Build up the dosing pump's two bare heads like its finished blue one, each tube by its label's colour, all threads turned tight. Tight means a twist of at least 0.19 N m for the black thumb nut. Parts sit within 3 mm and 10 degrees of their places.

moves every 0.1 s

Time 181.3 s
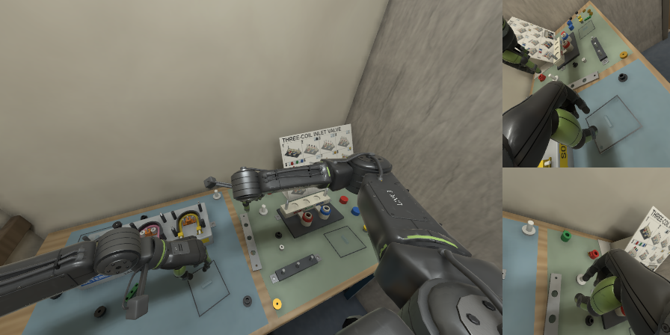C538 R503616348499600500521500598013t515527624i515567625m506543574r490540566l478539559e572564330 L469626299500600499414499449014t515473624i515433625m506456574r490460566l479461560e381566246

R570501504499520499500 L558506524501490500500e539518553
R569500504499520499500 L558506525501490500500e545518550
R567500503500520500500 L557506524500489500500
R567501503500520500500 L556506524500489500500
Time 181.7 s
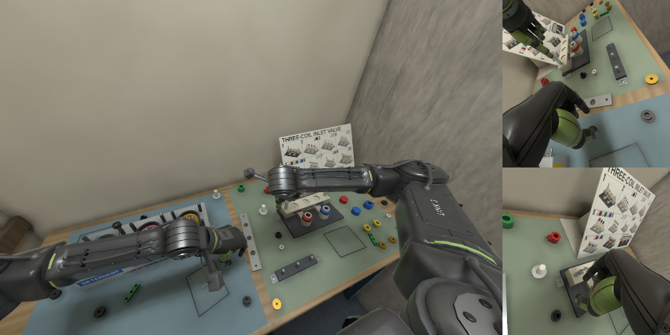C538 R532617350499600500549501587014t515527624i515567625m506544574r490540566l478539559e593563320 L493629310500600499423499436014t515473624i515433625m506456574r490460566l479461560e399574268

R567504504500520499500 L556506525501490500500
R565507504500520499500e535492470 L556506525501490500500
R565509503500520499500 L555506524501489500500
R566509504500520500500 L553507523501490500500e560518515
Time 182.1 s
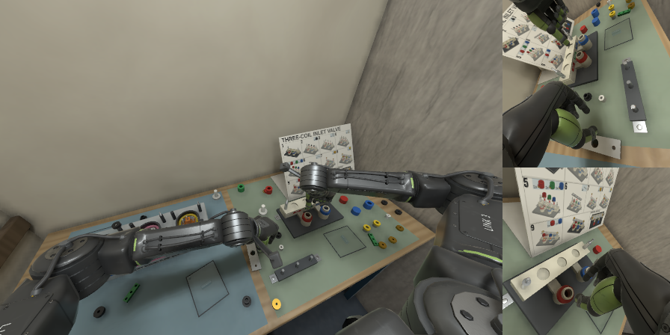C538 R560621353499600499572501569014t515527624i515567625m506544574r490540566l478539559e610560307 L517632321499600500433499425014t515473624i515433625m506456574r490460566l479461560e423580281

R565509503500519500500 L544509520501492500500e553519507
R565509503500519499500 L534512515500493500500
R565510503500520499500 L518508508
R565510504500520500500
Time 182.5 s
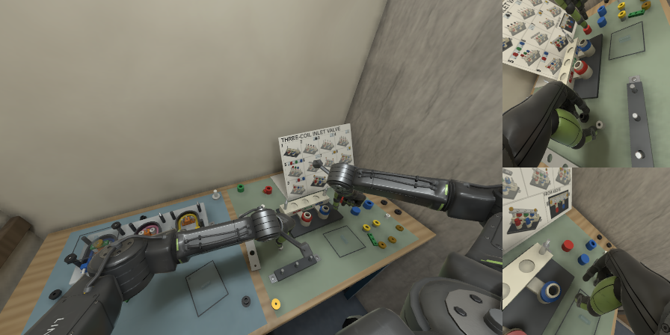C538 R588626356499600499589501545014t515527624i515567625m506544574r490540566l478539559e619558294 L530636327499600499439499421014t515473624i515433625m506456574r490460566l479461560e440586283

R565509504500519500500
R565509504501519499500
R565509503501520499500
R567509503500520499500
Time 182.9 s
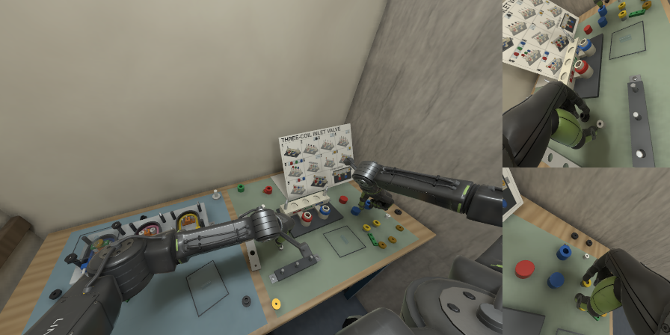C538 R617630359499600499599501517014t515527624i515567625m506544574r490540566l478539559e623556288 L529636327500600500439499421014t515473624i515433625m506456574r490460566l479461560e440586283

R566510504500519500500
R562510504500518500500
R553512503500516499500 L499499499
R541513502500513499500
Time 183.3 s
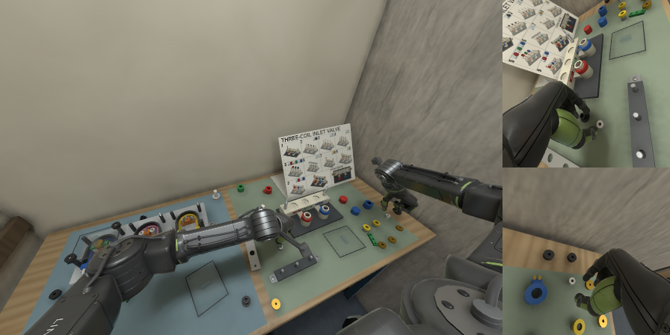C538 R643636361499600499600501491014t515527624i515567625m506544574r490540566l478539559e621558291 L529636327500600500439499421014t515473624i515433625m506456574r490460566l479461560e440586283

R521508500501507499500
R506501499
hold
hold
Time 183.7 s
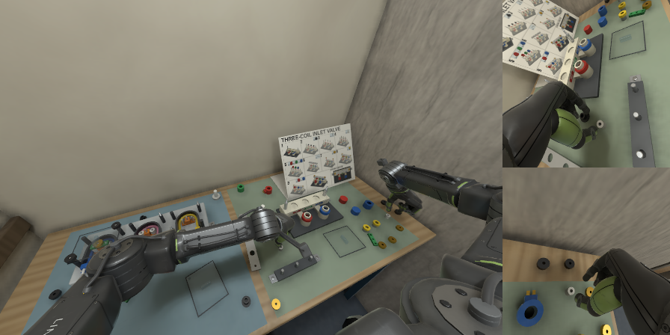C538 R646638361499600500599501487014t515527624i515567625m506544574r490540566l478539559e620559292 L529636327500600500439499421014t515473624i515433625m506456574r490460566l479461560e440586283

hold
hold
R498499499 L499499499
R496498499
L498499498
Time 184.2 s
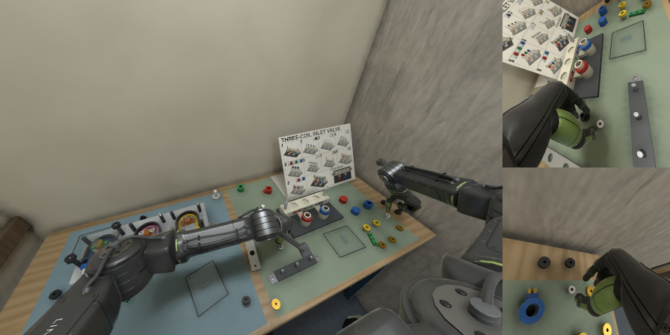C538 R645638361499600500599501488014t515527624i515567625m506544574r490540566l478539559e620559292 L529636327500600499439499421014t515473624i515433625m506456574r490460566l479461560e440586283

hold
L499499499
hold
L500501499
L500510498501500500500
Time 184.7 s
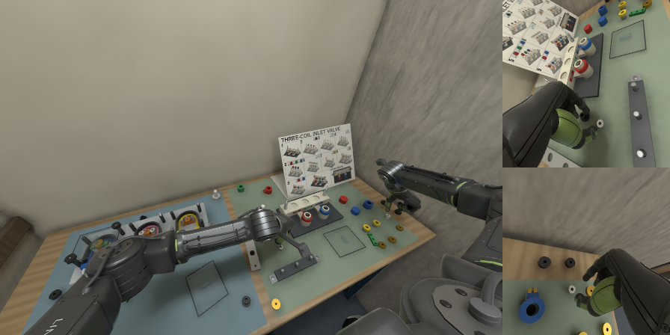C538 R645638361499600500599501487014t515527624i515567625m506544574r490540566l478539559e620559293 L529637327500600500439500421014t515473624i515433625m506456574r490460566l479461560e440586283

L500519497e504517492
L499521497e505523489
L499519498t500496500i500504500
L499513499
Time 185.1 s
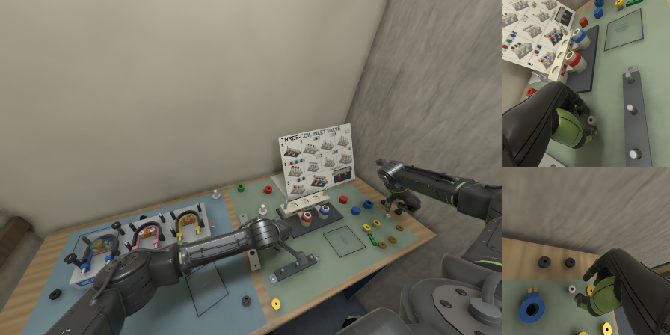C538 R645638361499600500599501487014t515527624i515567625m506544574r490540566l478539559e620559293 L529646327499600500439500420011t515471624i515435625m506456574r490460566l479461560e441594280

L500507499t500496500i500504500
L500503499t500497500i500504500
Lt500497500i500504500
Lt500497500i501504500
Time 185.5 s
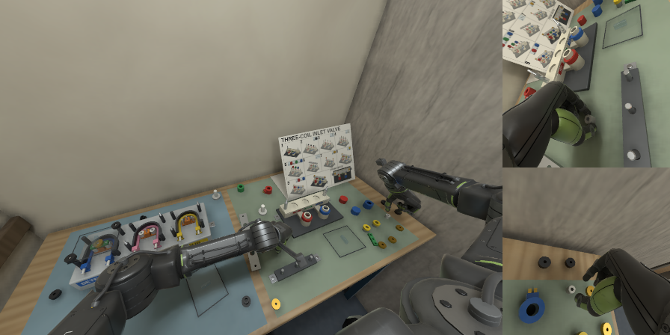C538 R645638361499600500599501487014t515527624i515567625m506544574r490540566l478539559e620559293 L529647327500600500439500421005t515468624i515439625m506456574r490460566l479461560e441595279

L499496499t500496500i501505500
L499489499t500497499i500503499
L499480499t501493498i501507497m500500498r500499498l500499498
L496471499500499499500t501489496i501510496m500500497r500500497l501500497
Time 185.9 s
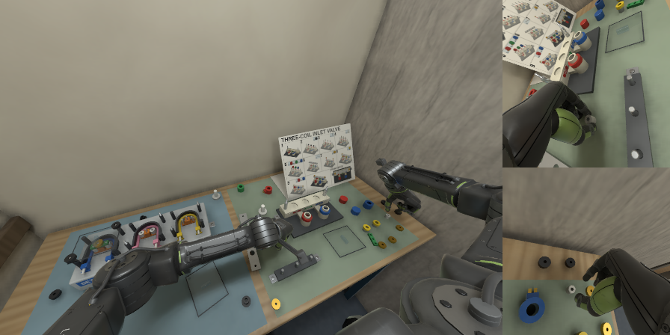C538 R645638361499600500599501487014t515527624i515567625m506544574r490540566l478539559e620559293 L529642327500600500439500421003t515467624i516441625m506456573r490459565l479461558e441593280

L490466500500498499500t501490497m500500497r500500497l501500497
L473467503500494500500t501489497i502510497m500500497r500500497l501500497
L456472506500491500500t501490497m500500497r500500497e468486500
L445477508500489500500m500500497r500500497l500500498e460487496
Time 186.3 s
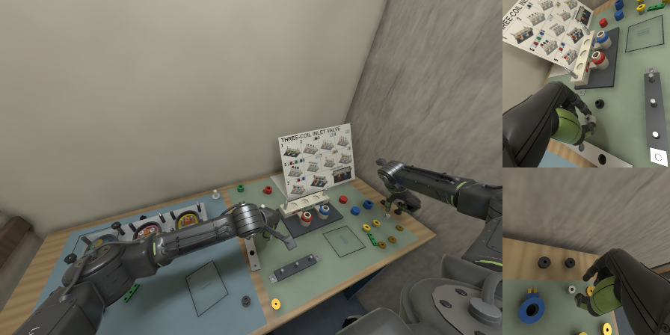C538 R645638361499600500599501487014t515527624i515567625m506544574r490540566l478539559e620559293 L515629329500600501448501415003t515466624i516441625m507456569r490460561l479461555e431588281

L441480509500488500500m500500497r500500497l500500498
L440481509500487500500
L441481509500487501500m500500497r500499497l500499498
L442482508500488501500
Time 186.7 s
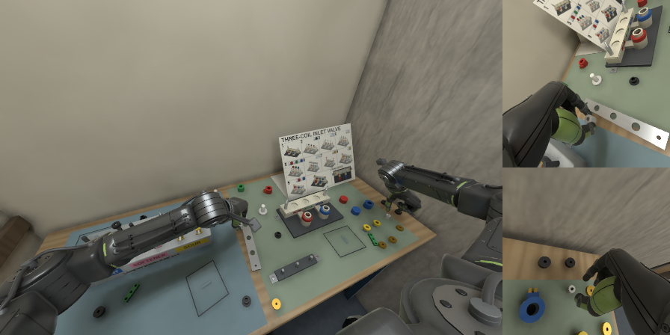C538 R646637361499600500599501487014t515527624i515567625m506544574r490540566l478539559e620559293 L490621333500600501465501406003t515466624i517441625m507456566r490459558l479460552e414584275

L441482509500488500500t502490497m500500497e467486485
L440483509499487500500
L440486509499487500500m500499498r500499499l500499499
L439491509500488500500
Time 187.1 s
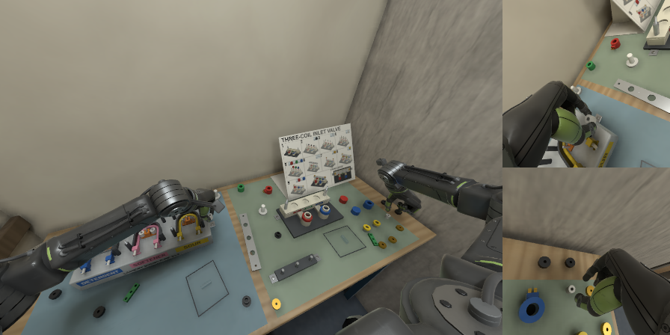C538 R646637361499600500599501487014t515527624i515567625m506544574r490540566l478539559e620559293 L464615337501600500483500401003t515466624i517441625m507455563r490459556l478459551e399579267

L439497509500488500500
L442503509500488501500r499498499l500499500
L449508508500489501500
L467518505500493500500e492504488
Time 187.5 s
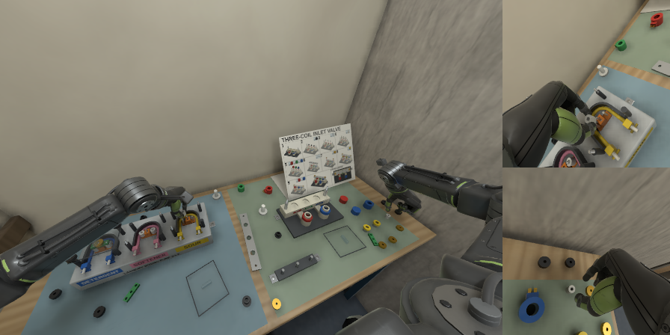C538 R646637361499600500599501487014t515527624i515567625m506544574r490540566l478539559e620559293 L441617341500600500500500400003t515466624i517441625m507455563r490457556l478458551e391578258

L485524501500497500500e498508493
L495517499e501506498
hold
hold
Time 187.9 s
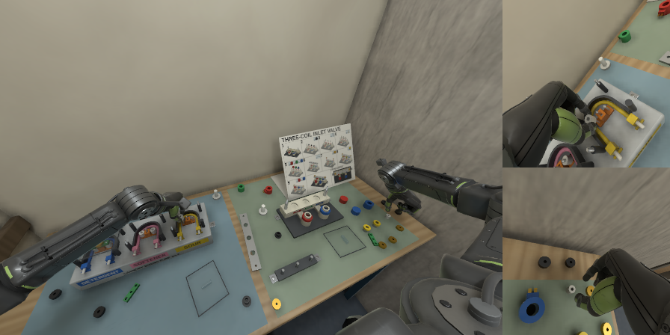C538 R646638361499600500599501487014t515527624i515567625m506544574r490540566l478539559e620559293 L439623342500600500501500400003t515466624i517441625m507455563r490457556l478458551e390580256

L500498498501500500500
hold
L500499499
L500500500
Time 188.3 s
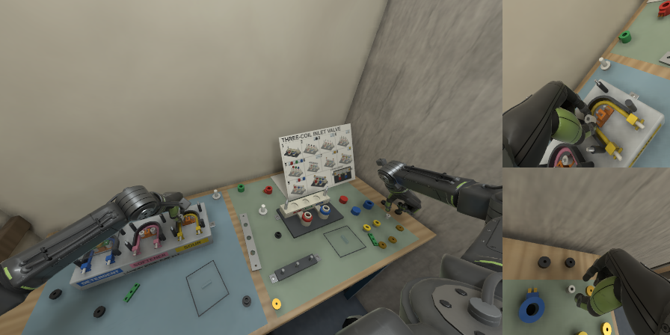C538 R646637361499600500599501487014t515527624i515567625m506544574r490540566l478539559e620559293 L439623342500600501501501400003t515466624i517441625m507455563r490457556l478458551e390580256

L500501501
L499502501
L499503500
L499504499
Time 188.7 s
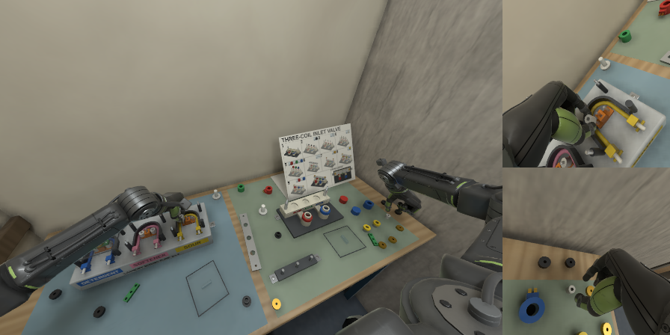C538 R646637361499600500599501487014t515527624i515567625m506544574r490540566l478539559e620559293 L439625342500600500501500400003t515466624i517441625m507455563r490457556l478458551e390581256

L499504498
L499502499t503490497i501510497
L499500499
hold
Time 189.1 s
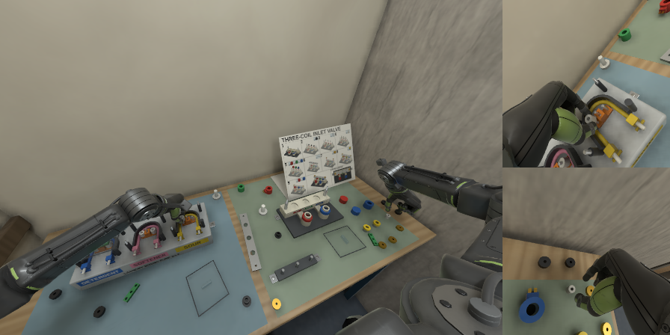C538 R646637361499600500599501487014t515527624i515567625m506544574r490540566l478539559e620559293 L439626342500600500501500400003t517466624i516441625m507455562r490457556l478458551e391582256

hold
hold
hold
hold
L499499498
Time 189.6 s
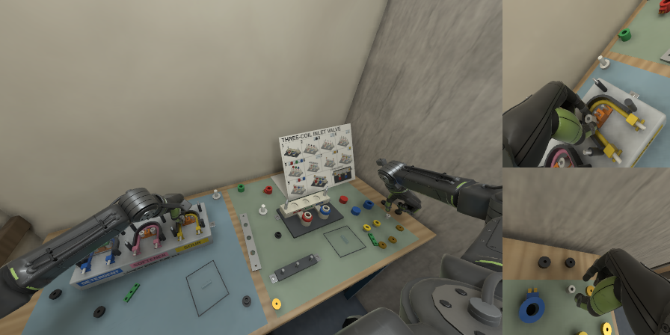C538 R646637361499600500599501487014t515527624i515567625m506544574r490540566l478539559e620559293 L439626342500600500501500400003t517466624i516441625m507455562r490457556l478458551e391582256

hold
hold
R500500499
R500509500 L500505499
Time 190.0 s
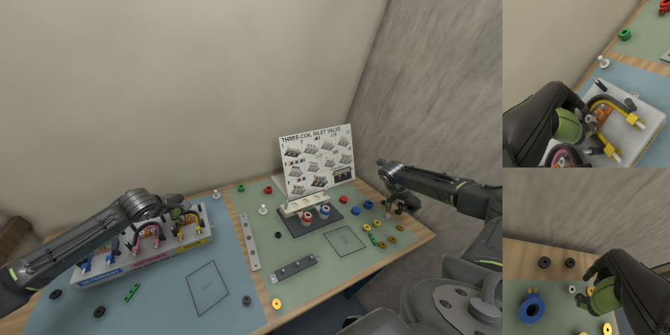C538 R646638362499600500599501487014t515527624i515567625m506544574r490540566l478539559e620559293 L439626342500600501501501400003t517466624i516441625m507455562r490457556l478458551e390582256

R501518501499500500500 L500510499
R501520501 L499511499t500490497
R500518500t500504500i501495500 L499509498t500492498i501508498
R499512499e495502507 Lt500497499i500503499
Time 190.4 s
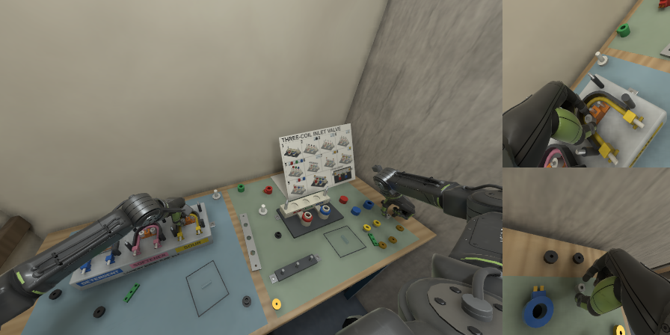C538 R647647362499600499599501487011t515529624i516565626m506544574r490540566l478539559e618562296 L439631342500600500501500400003t516466624i516440626m507455562r490457556l478458551e391584255

R499507498t500504500i500495500 L500499498t501501500i500499500
Rt500503500i500495500 Lt501504500i500497500
R500500498t500503500i500495500 L500495499t500505500i500496500
Rt500503500i501494500 L500483498t500504500
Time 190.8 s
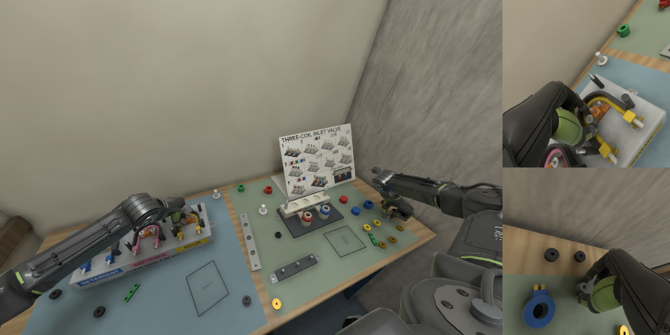C538 R647648362499600499599500487005t515532624i516560626m506544574r490540566l478539559e617562298 L439629342500600500501500400010t517470624i516437626m507455562r490457556l478458551e391584255

R499497499t500501500i500497499 L498472496500503500500i500497500m500500501r500501501l500500501
R499489499t500505498i501494497m500500499r500500499l501500499 L491472485500515500500t499501500m500501505r500502504l501502503
R499479499t501510497i502490496m500500497r500500497l501500497 L485479473500528500500m500501506r500501503l501503504
R494468498501498500500t501512496 L480489464500537500500t498501500m500500505r500501506l500501504
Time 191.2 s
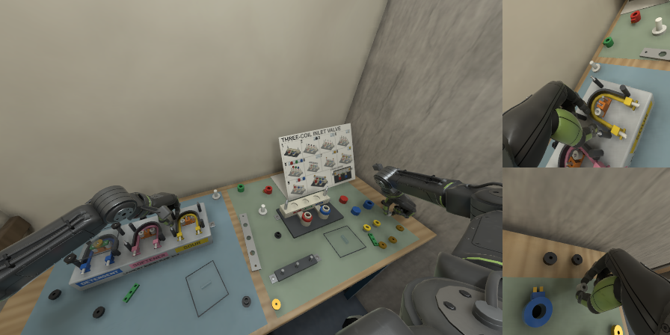C538 R646643362499600499599500488004t515532624i516558625m506544572r490540564l479539558e618561296 L435619335500600501473501404008t517468623i516434626m507456568r490458559l478460554e385578249

R487464496500497500500m500500497r500500497l501500497 L478496460500541500500i499499500m499499504l500500503
R468470496500493500500i501490497m500500497r500500497 L478499459500542500500m499499503l500500503
R450480496500488500500t501510497m500500497l500500498 L479500461500542500500m500500502r500500502
R439486496500485500500m500500497r500500497l500500498 L479502462499543500500m500500502r500500502
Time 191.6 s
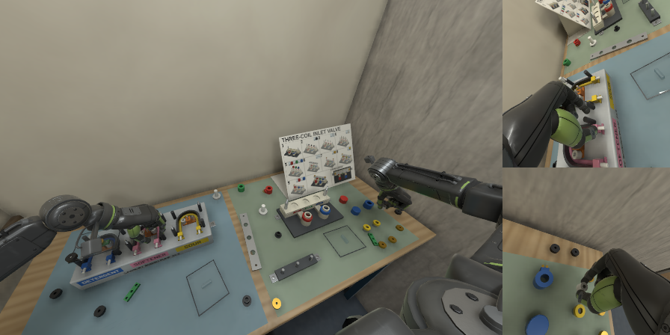C538 R631632361500600499600500501003t516533624i516558625m506544569r490540561l479539555e622557291 L426619318499600501422500438013t515472624i515433626m506455571r490459564l478460558e378574236

R436488495500484501500 L478504461499543499500m500500502r500500502l501500501
R435489494500484501500m500500497r500501497l500501498 L478510461499542499500m500500502l501500501
R435488494500484501500 L479517461500541500500r500501501e499502495
R434489494500484500500m500500497l500501498 L481527464500538500500m500501501l500501501e501505498
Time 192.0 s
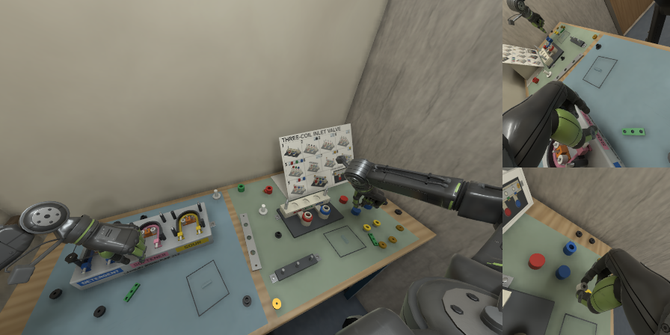C538 R603627358499600500597501525003t516533624i516558625m506544566r490541558l479540552e622557291 L418624302500600502400500494013t515472624i515433626m506456573r490460566l479460559e376575231

R433489494500484500500m500500497r499501498 L483537468499534500500m500501501e503510500
R434489494499484500500 L488541476499526500500e505513502
R435488495499484501500 L491537483499518500500m500500501
R435488495500484501500m500501499r500502499l500501499 L495522490500509500500
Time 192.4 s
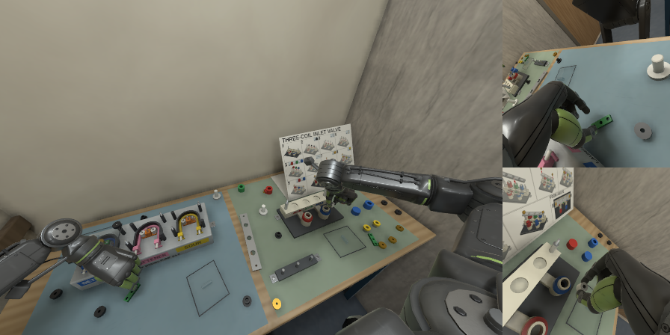C538 R575622356500600499588501548003t516533624i516558625m506544563r490542556l478541551e616559300 L413641293501600500404501528013t515472624i515433626m506456574r490460566l478461559e378580231

R435489494500484501500e473505532 L499508495500503501500
R435489494500485500500e470503534
R435488494500484500500e465504534 L500499499
R435490494500484500500e460506533
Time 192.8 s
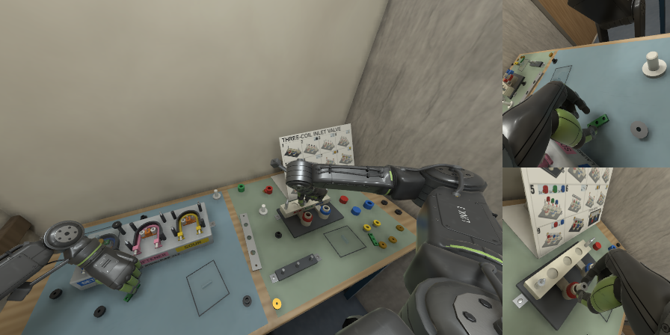C538 R547618353500600499574500567004t516533624i516558625m506545562r490543556l478542550e603561314 L413641293500600501404500529013t515472624i515433626m506456574r490460566l478461559e378581231

R434490494500484501500e457505531
R434494494500484501500e452496530
R435496494500484500500e450484528
R434497495500484500500e448486524
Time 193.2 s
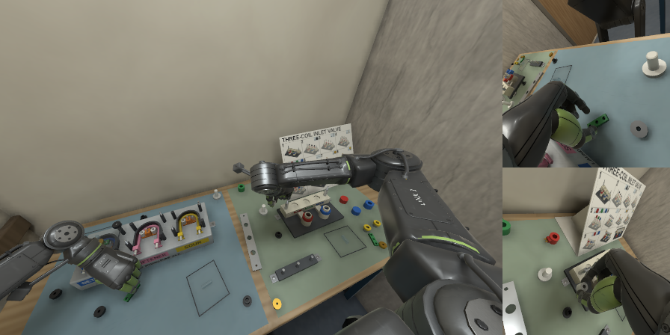C538 R518616350500600499556500583004t516533624i516558625m506545562r490543556l478542550e583559327 L413641293500600501404500529013t515472624i515433626m506456574r490460566l478461559e379581230

R435497495500484501500e447493518
R435498494500484501500e447500513
R435497494500484501500e446501509
R434497494500484501500e446499505
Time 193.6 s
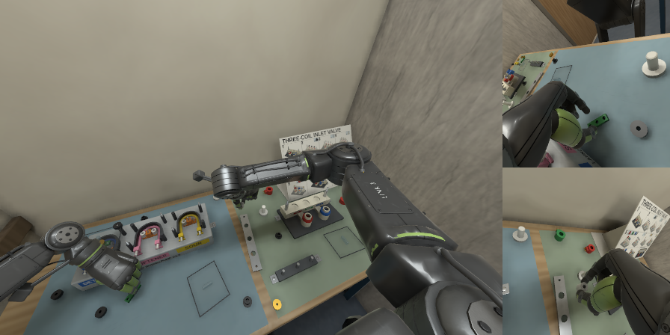C538 R490616348500600499535501594004t516533624i516558625m506545562r490543556l478542550e560558333 L413642293500600501404500529013t515472624i515433626m506456574r490460566l478461559e379581230

R436499494500484500500e448500502
R435497495501483501500e450499498
R437499494500484501500e450502494
R437498495500484501500e452499491
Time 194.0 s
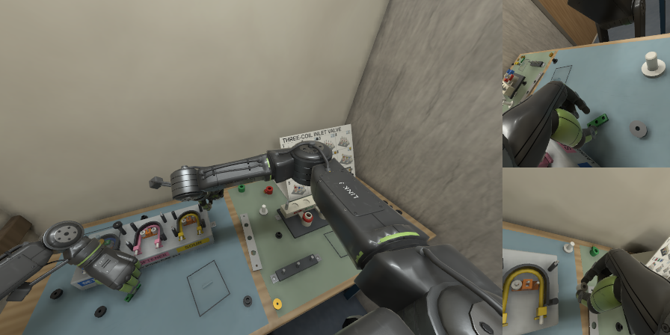C538 R461615345500600499511501599004t516533624i516558625m506545562r490543556l478542550e538558332 L413642293500600501404500529013t515472624i515433626m506456574r490460566l478461559e379581230

R443507496500485501500e457509489
R461517497501490501500e470516490 Le500500502
R482525498501495501500
R495518500
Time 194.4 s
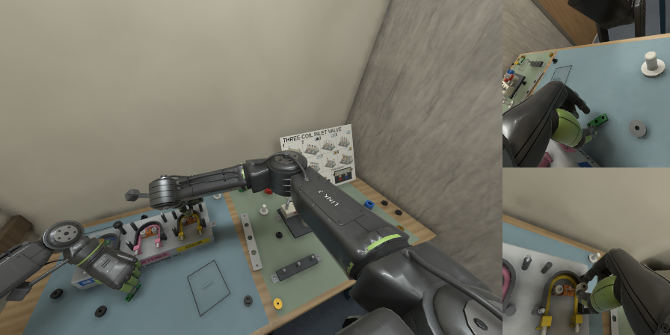C538 R447622344500600499498501600004t516533624i516558625m506545562r490543556l478542550e524562327 L414641293500600501404500529013t515472624i515433626m506456574r490460566l478461559e379580231

R501509500
hold
hold
hold
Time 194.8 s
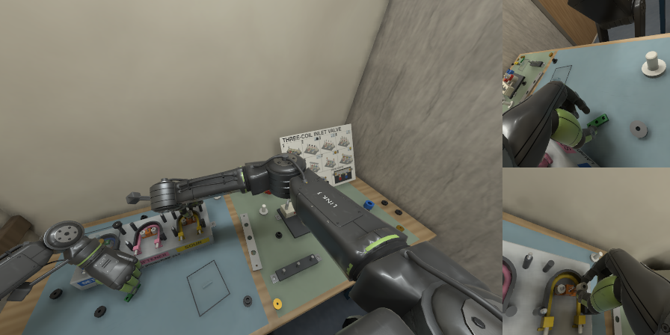C538 R446623344500600499498501600004t516533624i516558625m506545562r490543556l478542550e524563327 L414641293500600501404500529013t515472624i515433626m506456574r490460566l478461559e379580230

hold
R503499500 L502499500
R504499500 L503499501
R504498500
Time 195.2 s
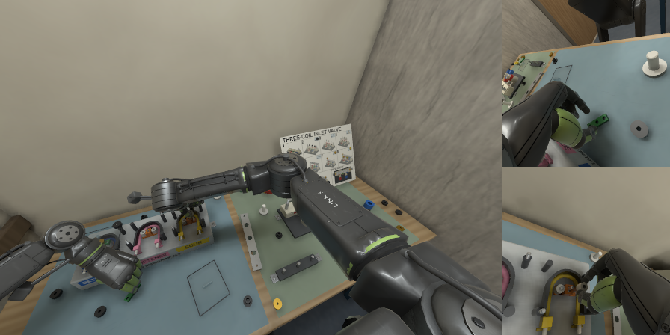C538 R447623344500600499498501600004t516533624i516558625m506545562r490543556l478542550e524563327 L414642293500600501404500529013t515472624i515433626m506456574r490460566l478461559e379580231

hold
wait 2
R501499499 Lt500501501i500499500
Lt499510502i499489502
Lt499523502i499475501
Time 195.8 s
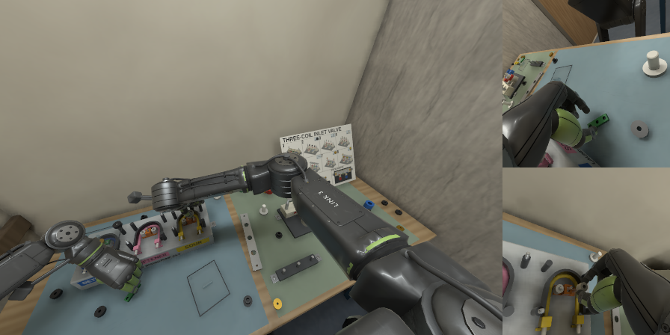C538 R447623344500600499498501600004t516533624i516558625m506545562r490543556l478542550e525563327 L414642293500600501404500529017t515475625i515430627m506456574r490460566l478461559e379580231

Lt500533499i500469498
Lt501529497i501474496
hold
hold
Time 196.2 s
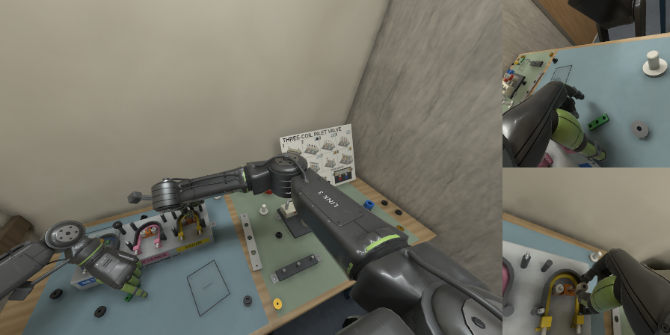C538 R447623344500600499498501600004t516533624i516558625m506545562r490543556l478542550e524563327 L414641293500600501404500529066t515508624i515397625m506456574r490460566l478461559e379580231

hold
hold
R501501499 Lt500489501i500516500
R501503499 Li500517499
R502505499 Lt500487500i500514495
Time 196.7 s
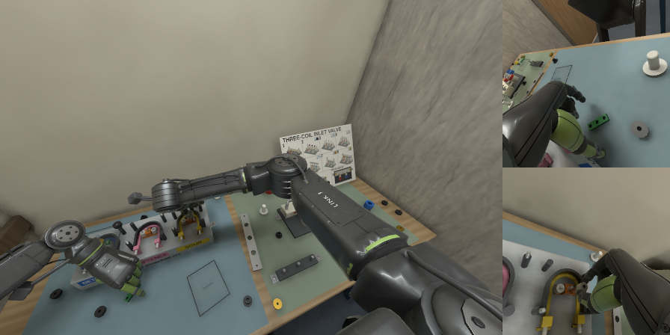C538 R447624344500600499498501600004t516533624i516558625m506545562r490543556l478542550e524564327 L414642293500600501404500529055t515503624i515409624m506456574r490460566l478461559e379580231

R503505500 Lt500490495i501513483
R503505500 Lt500489488i501511485
R502505500 Lt500489484i501509490
Lt501490487i501510498
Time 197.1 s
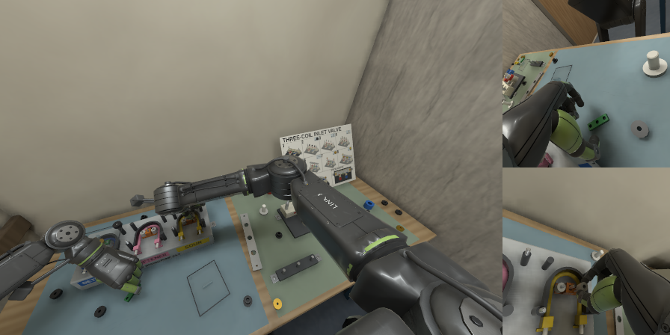C538 R447627344500600499498501600004t516533624i516558625m506545562r490543556l478542550e525565327 L414641293500600501404500529033t516488613i516424608m506456574r490460566l478461559e379580231

Lt501488493i500505500
Lt501490498i501505500
Lt500496499i500504500
hold
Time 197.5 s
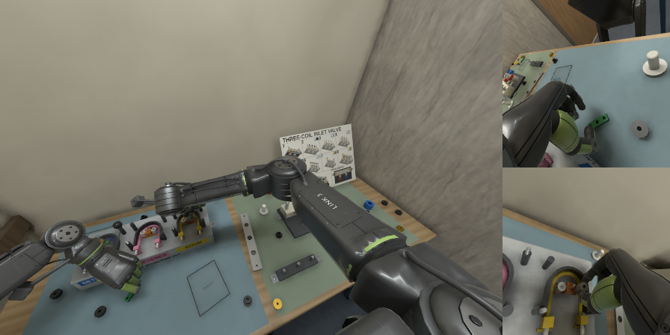C538 R447627344500600499498501600004t516533624i516558625m506545562r490543556l478542550e525566327 L414642293500600501404500529017t517476607i517432608m506456574r490460566l478461559e379580231

Lt500501500
Lt501497500
R501501499t500508498
R501507499t500507499i501491497 Lt500500499i500501499
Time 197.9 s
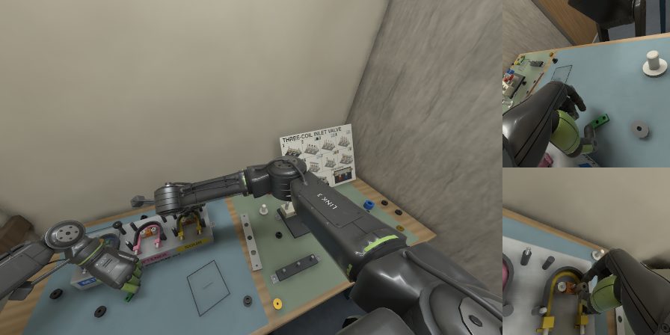C538 R447627344500600499498501600004t516533624i516558625m506545562r490543556l478542550e524566327 L414642293500600501404500529015t517475606i517434608m506456574r490460566l478461559e379580231

R501511499t500506499 L501502499t500498499i501503498m500500498r500500498l501499498
R501511500i502492497 L501510500500501500500t499500500i500501500m500501500r500499500l501500500
R502507499t501504499i501495499 L500518500499501500500t500497500i500502500m500500499r500500499l501500500
Rt501501500i500499500 L500519499t500499501i499498501m500500501r500500501l500500501
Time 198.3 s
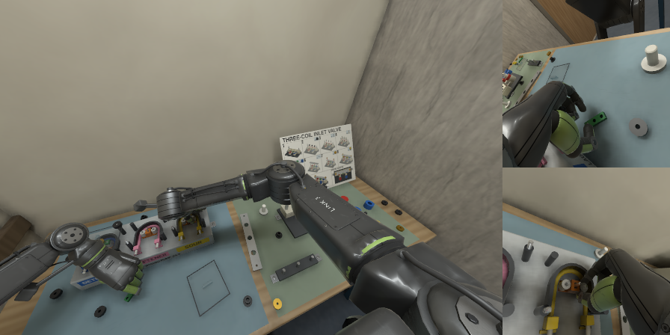C538 R447631344500600499498501600004t515532624i516558625m506545562r490543556l478542550e524568327 L414645293500600500405500530013t517474606i518435607m506457574r490460565l479461559e380582232

R501499500t500499500i499502500 L501517499
R501498500t500497500i499504500 L501512499
R502492499t500495500i499508500m500500502r500499501l500499501 L501507499t501495500i501505500
R503480499t500495500i499508500m500497504r500499502l501497503 L502503500
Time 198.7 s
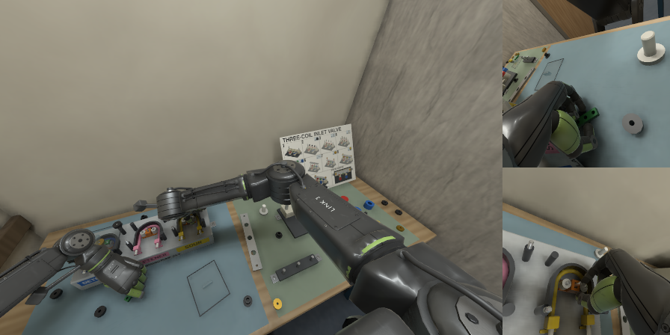C538 R447631344500600499498501600010t515529625i515562626m506545563r490543556l478542551e524568327 L414652293500600500405500530011t517472607i517435608m506457574r490460566l479461559e381585232

R511471499500503500500t500498500m500497506r500498506l500499504e507483505 L502501500
R530473498500508500500i500501500m500500505r500499504l500499503e521483509 Lt500498500i500505500
R548482497500512500500m500500504r500499507l501500505 Li500505500
R559492496499515500500r500499505 Lt500498500
